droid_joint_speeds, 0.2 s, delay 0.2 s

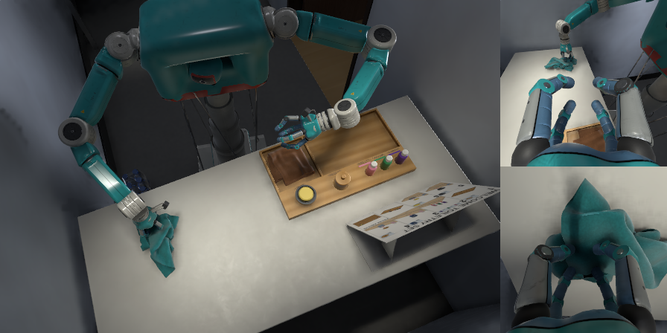R joints 62 49 -77 72 -98 69 -117, 524 -317 51, 1 0 -100, 89 -46 0, 39, tips 0 -26 124, 27 0 123, 0 27 123, -27 0 123. L joints 43 78 -45 111 -30 51 -120, 403 195 331, 0 -94 -34, -70 -24 67, 40, tips 0 27 123, 27 0 123, 0 -26 123, -26 0 123. Torso joints 539. Base. Camera 993 62 1355, -44 1 -90, 16 99 -6

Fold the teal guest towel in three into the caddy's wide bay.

[0.00, 0.00, 0.00, 0.00, 0.00, 0.00, 0.00, 0.83, 0.000, 0.022, 0.000, -0.021, 0.000, 0.000, 0.000, -0.018, 0.003, 0.022, 0.000, 0.003, 0.00, 0.00, 0.00, 0.00, 0.00, 0.00, 0.00, 0.68, 0.000, 0.000, 0.000, 0.000, 0.000, 0.000, 0.000, 0.000, 0.000, 0.000, 0.000, 0.000, 0.000, 0.000, 0.000, 0.00]
